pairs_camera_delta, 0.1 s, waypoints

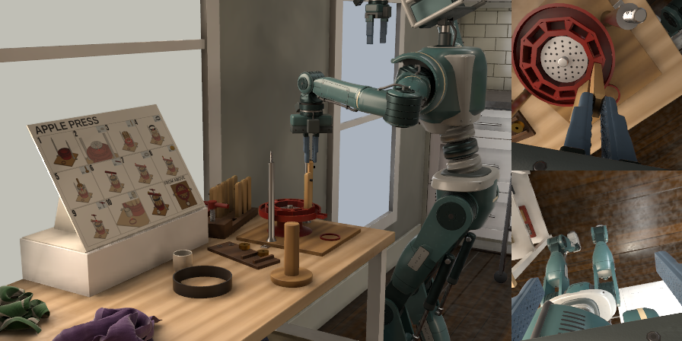R 417 -450 2423, 0 98 21, 52 -18 84, 110. L 152 -35 1952, 0 98 22, 100 -2 8, 10. Base. Camera 601, 0 -98 -21

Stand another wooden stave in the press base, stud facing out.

R: position x=+0 y=+0 z=+0 | L: position x=+0 y=+0 z=+0 rotation rx=+0.0 ry=-0.1 rz=+0.1 grip=-2 | base forward=+0 left=+0 turn_left=+0.0
